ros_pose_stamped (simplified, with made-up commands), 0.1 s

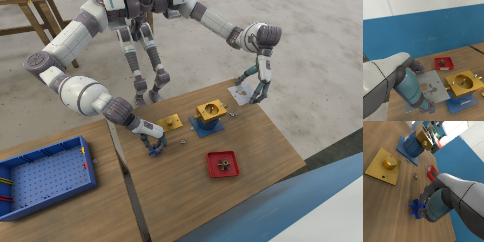R 884 -285 62, 33 -10 -94, 45 89 6, 12, tips 21 38 153, 34 68 154, 9 72 154. L 866 207 209, -2 -42 -91, -100 5 0, 107, tips 21 5 153, 33 -124 156, 9 -122 155. Base. Camera 1182 -387 823, -41 32 -85, 47 88 10
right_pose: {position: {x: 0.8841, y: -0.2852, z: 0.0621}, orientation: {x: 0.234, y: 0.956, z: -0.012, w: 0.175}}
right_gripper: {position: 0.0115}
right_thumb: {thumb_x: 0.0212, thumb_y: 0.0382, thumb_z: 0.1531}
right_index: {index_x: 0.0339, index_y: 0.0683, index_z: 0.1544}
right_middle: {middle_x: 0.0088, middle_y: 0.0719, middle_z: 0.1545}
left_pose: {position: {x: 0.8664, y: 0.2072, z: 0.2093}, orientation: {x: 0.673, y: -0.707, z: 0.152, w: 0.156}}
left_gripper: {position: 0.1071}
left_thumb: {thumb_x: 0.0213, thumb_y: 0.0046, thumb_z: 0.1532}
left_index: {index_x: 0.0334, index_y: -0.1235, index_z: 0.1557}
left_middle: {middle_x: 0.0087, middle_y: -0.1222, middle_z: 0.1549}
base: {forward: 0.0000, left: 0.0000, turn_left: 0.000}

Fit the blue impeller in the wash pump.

right_pose: {position: {x: 0.8831, y: -0.2854, z: 0.1041}, orientation: {x: 0.239, y: 0.955, z: -0.013, w: 0.175}}
right_gripper: {position: 0.0002}
right_thumb: {thumb_x: 0.0232, thumb_y: 0.0533, thumb_z: 0.1491}
right_index: {index_x: 0.0319, index_y: 0.0611, index_z: 0.1521}
right_middle: {middle_x: 0.0088, middle_y: 0.0639, middle_z: 0.1514}
left_pose: {position: {x: 0.8657, y: 0.2075, z: 0.2108}, orientation: {x: 0.673, y: -0.707, z: 0.152, w: 0.156}}
left_gripper: {position: 0.0924}
left_thumb: {thumb_x: 0.0223, thumb_y: -0.0254, thumb_z: 0.1552}
left_index: {index_x: 0.0325, index_y: -0.1098, index_z: 0.1583}
left_middle: {middle_x: 0.0094, middle_y: -0.1079, middle_z: 0.1548}
base: {forward: -0.0002, left: 0.0000, turn_left: 0.000}
